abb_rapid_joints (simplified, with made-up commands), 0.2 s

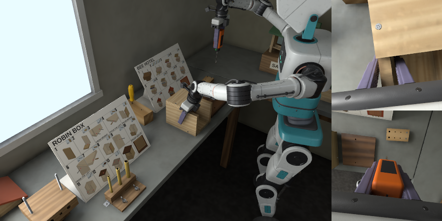R joints 111 48 -90 92 -75 105 67, 473 -263 330, 0 0 -100, -36 -93 0, 42. L joints 94 35 -117 90 -100 49 40, 576 165 67, 32 -12 -94, -36 -93 0, 32. Torso joints 402. Base. Camera 330 1258 985, 24 -76 -61, -96 -29 -1
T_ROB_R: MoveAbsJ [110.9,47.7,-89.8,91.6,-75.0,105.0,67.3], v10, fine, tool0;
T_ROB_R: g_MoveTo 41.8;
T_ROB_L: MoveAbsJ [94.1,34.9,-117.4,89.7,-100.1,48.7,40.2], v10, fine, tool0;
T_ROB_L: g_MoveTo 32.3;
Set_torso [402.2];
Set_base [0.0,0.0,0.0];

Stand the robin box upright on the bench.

T_ROB_R: MoveAbsJ [111.0,47.7,-89.7,91.6,-74.9,105.1,67.4], v10, fine, tool0;
T_ROB_R: g_MoveTo 32.0;
T_ROB_L: MoveAbsJ [94.1,35.0,-117.4,89.8,-100.1,48.7,40.1], v10, fine, tool0;
T_ROB_L: g_MoveTo 0.0;
Set_base [0.0,0.1,0.0];
